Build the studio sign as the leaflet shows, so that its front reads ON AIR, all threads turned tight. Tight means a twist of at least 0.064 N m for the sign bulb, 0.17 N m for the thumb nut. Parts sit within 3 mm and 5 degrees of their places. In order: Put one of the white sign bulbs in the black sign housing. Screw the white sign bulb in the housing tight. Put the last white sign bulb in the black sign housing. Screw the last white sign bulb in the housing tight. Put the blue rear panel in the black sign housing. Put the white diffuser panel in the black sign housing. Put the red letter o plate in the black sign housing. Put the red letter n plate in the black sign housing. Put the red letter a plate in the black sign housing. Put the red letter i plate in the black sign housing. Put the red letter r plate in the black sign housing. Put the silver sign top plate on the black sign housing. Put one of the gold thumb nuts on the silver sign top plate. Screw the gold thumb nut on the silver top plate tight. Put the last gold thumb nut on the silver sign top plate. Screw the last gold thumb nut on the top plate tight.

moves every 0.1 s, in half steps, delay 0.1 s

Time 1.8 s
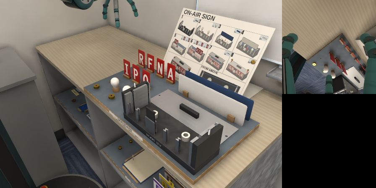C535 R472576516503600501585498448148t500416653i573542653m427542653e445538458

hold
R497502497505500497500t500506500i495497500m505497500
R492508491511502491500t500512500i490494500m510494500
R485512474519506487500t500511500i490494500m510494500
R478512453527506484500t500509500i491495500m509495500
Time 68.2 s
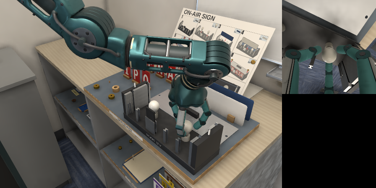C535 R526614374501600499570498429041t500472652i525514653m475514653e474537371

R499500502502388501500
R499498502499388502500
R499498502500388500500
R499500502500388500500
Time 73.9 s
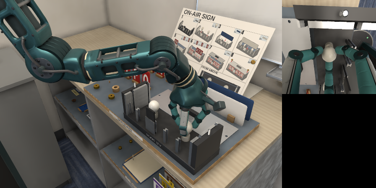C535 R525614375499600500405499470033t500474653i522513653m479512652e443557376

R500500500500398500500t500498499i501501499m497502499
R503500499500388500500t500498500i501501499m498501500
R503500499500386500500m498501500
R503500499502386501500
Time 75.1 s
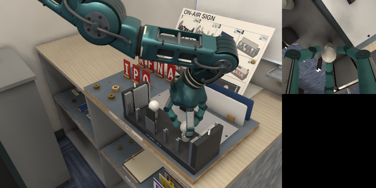C535 R526614374501600499595499467041t500471652i525514653m475514652e480531374

R499498502500386500500
R499500502500388500500
R497500501500388500500
R498500499500386500500
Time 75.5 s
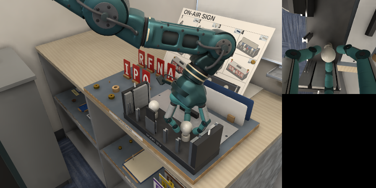C535 R526613375501600501592499540041t500471652i525514653m475514652e480532379

R498500499498386499500
R499500502498388499500
R499500502498386499500
R498500499498386499500
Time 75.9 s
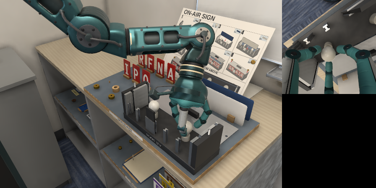C535 R526613375501600502520498598041t500471652i525514653m475514652e464546385

R496500498500386500500
R498500499500386500500
R498500499500386500500
R498500499500388500500
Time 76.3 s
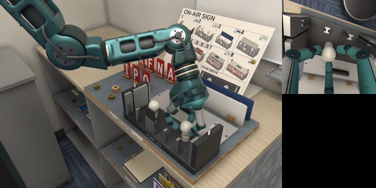C535 R525613375499600501439498580041t500471652i525514653m475514652e450555383

R500500500499392497500
R501500498499408497500
R501500498501432498500
R501500498500462500500
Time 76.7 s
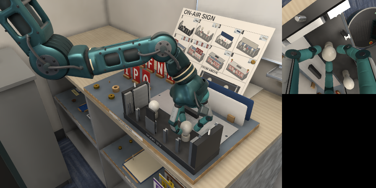C535 R526613375499600501403499524041t500471652i525514653m475514652e443558379

hold
R500500500500498500500
hold
Rt500502500i497498500m502499500
R498500499500502500500t500505500i495497500m503498500
